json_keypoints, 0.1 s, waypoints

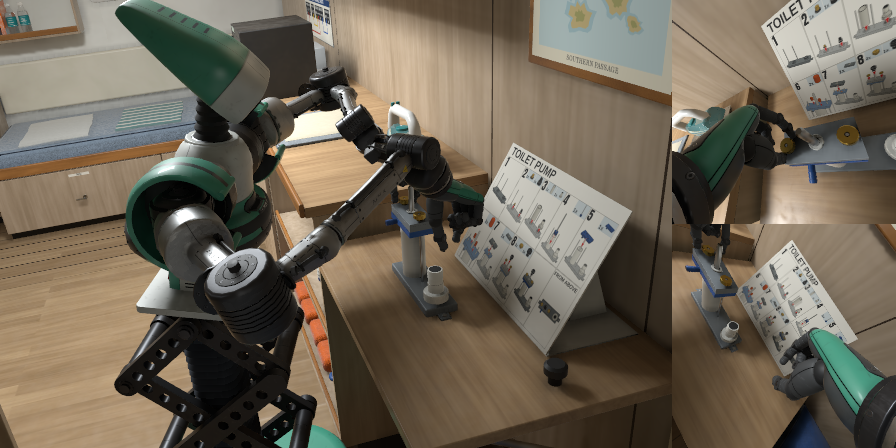R 490 -142 1043, 0 -1 -100, 65 76 -1, 10, tips 15 29 124, 15 65 125, 7 43 74, -10 40 66, -22 39 59. L 409 180 988, 0 -1 -100, -77 -64 1, 4, tips -1 -34 124, 31 -61 125, 7 -45 69, -10 -41 62, -21 -41 56. Base. Camera 434 -1132 1550, -13 90 -42, 99 9 -10
{"right": {"points": [490.0, -141.3, 1162.8, 479.9, -153.4, 1042.9, 499.5, -130.4, 1042.7], "thumb": [15.0, 29.0, 124.3], "index": [15.3, 65.0, 125.2], "middle": [6.5, 43.4, 73.8], "ring": [-9.9, 40.3, 66.0], "little": [-21.7, 39.0, 59.4]}, "left": {"points": [408.3, 181.1, 1108.0, 399.3, 172.1, 988.1, 417.9, 187.5, 988.0], "thumb": [-1.2, -33.9, 124.1], "index": [30.5, -60.9, 125.1], "middle": [7.0, -45.1, 69.0], "ring": [-9.7, -41.2, 61.9], "little": [-21.0, -40.5, 55.7]}, "base": [0.0, 0.0, 0.000]}

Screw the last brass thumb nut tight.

{"right": {"points": [489.8, -141.1, 1162.4, 479.9, -153.1, 1042.5, 499.1, -130.5, 1042.3], "thumb": [15.0, 29.1, 124.3], "index": [14.7, 65.1, 125.0], "middle": [6.4, 42.6, 73.0], "ring": [-9.9, 40.4, 65.5], "little": [-21.5, 39.0, 59.4]}, "left": {"points": [408.0, 181.1, 1108.5, 394.4, 168.3, 988.6, 422.3, 191.3, 988.4], "thumb": [13.4, -24.9, 124.0], "index": [17.2, -69.4, 125.1], "middle": [6.9, -45.1, 68.3], "ring": [-9.9, -41.2, 60.5], "little": [-21.0, -40.6, 55.3]}, "base": [0.4, 0.3, -0.001]}
